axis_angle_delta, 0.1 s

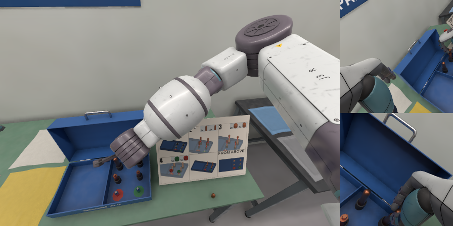R 532 90 123, 2 0 -100, 99 11 2, 7, tips 21 42 153, 30 66 154, 5 74 155. L 487 496 357, 1 1 -100, -90 44 -1, 119, tips 22 14 152, 30 -130 154, 6 -130 154. Base. Head -10 42. Camera 199 -14 649, 73 -13 -67, -17 -98 0

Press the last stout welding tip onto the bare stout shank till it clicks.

right position: 0.0 0.0 -0.2; rotation: 0.82 0.57 0.00 0.3; gripper: 0.0; thumb: -0.1 0.9 -0.2; index: 0.0 -0.1 0.0; middle: 0.1 -0.8 -0.3
left position: 0.0 0.0 0.0
base: 0.0 0.0 0.0
